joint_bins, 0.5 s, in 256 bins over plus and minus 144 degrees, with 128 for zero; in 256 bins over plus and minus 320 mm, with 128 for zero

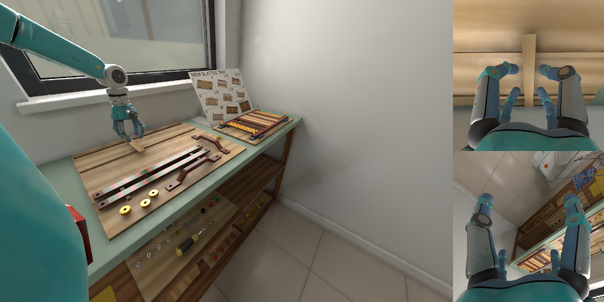R joints 92 30 -51 85 94 -113 -14, 444 -61 394, 0 0 -100, 0 100 0, 126, tips 0 -73 123, 72 0 123, 0 72 123, -72 0 123. L joints 14 91 -47 71 -77 59 -154, 296 701 65, -1 0 -100, -71 -71 0, 46, tips 0 30 124, 30 0 123, 0 -30 123, -30 0 124. Torso joints 535. Base. Head 42 32. Camera 143 60 331, 63 57 -53, 67 -74 0

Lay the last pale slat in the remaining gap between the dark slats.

128 128 128 128 128 128 128 255 128 128 128 128 128 128 128 128 128 128 128 128 128 127 128 128 128 128 128 94 128 128 128 128 128 128 128 128 128 128 128 128 128 128 128 128 128 128
